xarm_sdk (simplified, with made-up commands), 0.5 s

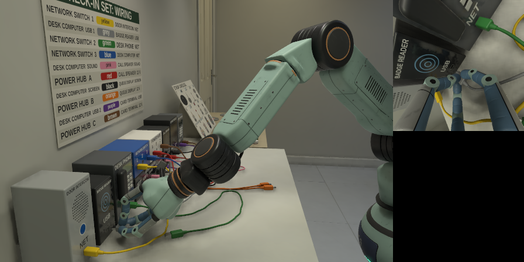R 626 319 36, 79 0 -62, -62 0 -79, 6, tips 0 -4 144, 14 5 146, -14 5 146. Base. Camera 354 903 381, 18 -96 -22, -98 -19 -1
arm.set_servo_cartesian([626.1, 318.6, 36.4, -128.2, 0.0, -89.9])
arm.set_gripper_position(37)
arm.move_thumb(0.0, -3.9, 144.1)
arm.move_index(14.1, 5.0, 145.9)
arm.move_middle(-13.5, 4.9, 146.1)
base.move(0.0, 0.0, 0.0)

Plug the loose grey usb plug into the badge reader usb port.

arm.set_servo_cartesian([627.7, 319.1, 36.8, -127.2, 0.1, -95.7])
arm.set_gripper_position(0)
arm.move_thumb(0.0, 0.2, 142.1)
arm.move_index(-4.0, 1.1, 136.7)
arm.move_middle(4.5, -0.9, 136.1)
base.move(-0.1, 0.0, 0.0)
